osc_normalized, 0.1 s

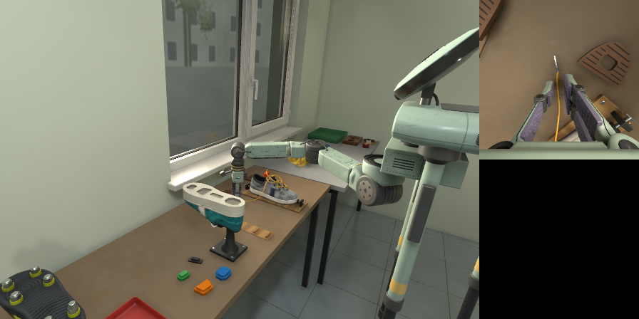R 851 -59 791, 0 0 -100, 63 -77 0, 19. Base. Camera 159 1002 1439, 51 -79 -33, -83 -55 3

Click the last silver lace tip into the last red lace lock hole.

[0.010, 0.006, 0.000, 0.000, 0.000, 0.000, 0.69, 0.000, 0.000, 0.000]
